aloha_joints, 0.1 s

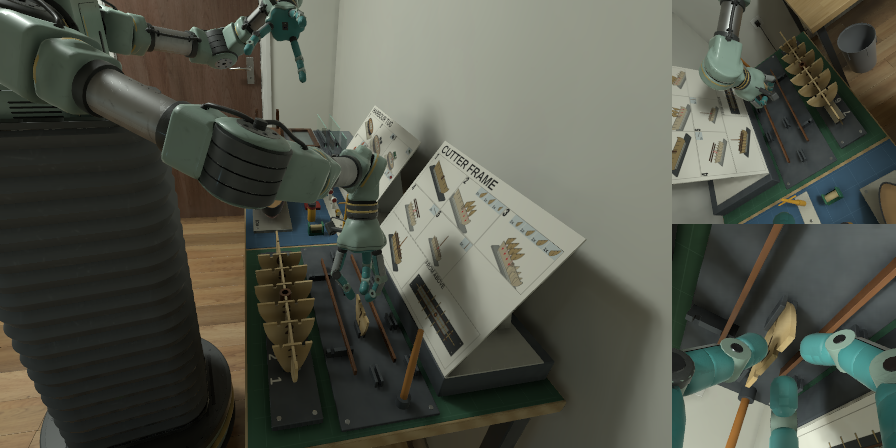R joints 69 44 -89 80 98 -107 83, 524 -393 889, -6 -33 -94, 99 -16 -1, 24, tips 0 -20 146, 17 10 146, -17 10 146. L joints 75 31 -45 92 -91 101 -164, 478 29 1272, -23 -83 -50, -96 28 -3, 142, tips 0 82 147, 71 -41 147, -71 -41 147. Torso joints 474. Base. Camera 249 -878 1367, 34 79 -51, 93 -36 7
[1.307, 0.537, -0.788, 1.603, -1.590, 1.764, -2.871, 1.00, 0.000, 0.082, 0.147, 0.071, -0.041, 0.147, -0.071, -0.041, 0.147, 1.201, 0.774, -1.555, 1.394, 1.708, -1.872, 1.441, 0.17, 0.000, -0.020, 0.146, 0.017, 0.010, 0.146, -0.017, 0.010, 0.146, 0.474, 0.000, 0.000, 0.000]

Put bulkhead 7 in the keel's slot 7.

[1.307, 0.537, -0.788, 1.603, -1.590, 1.764, -2.871, 1.00, 0.000, 0.082, 0.147, 0.071, -0.041, 0.147, -0.071, -0.041, 0.147, 1.166, 0.756, -1.551, 1.355, 1.665, -1.828, 1.413, 0.14, 0.000, -0.016, 0.146, 0.015, 0.008, 0.146, -0.014, 0.008, 0.146, 0.474, 0.000, 0.000, 0.000]
